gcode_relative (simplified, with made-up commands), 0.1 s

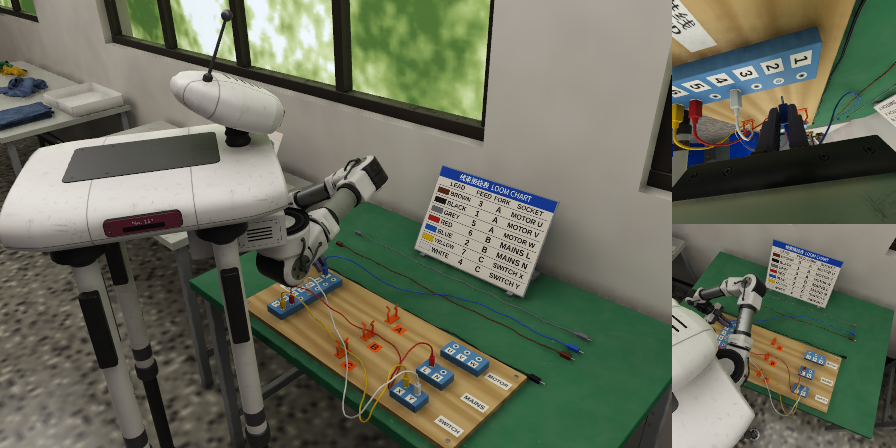R 388 337 98, 35 -61 -71, 87 50 0, 12. Base. Camera 116 -1170 1080, 18 86 -48, 97 -23 -5

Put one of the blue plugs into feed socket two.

G91 G1 X0.0 Y0.0 Z-1.6 A0.0 B0.0 C0.0 S0.0
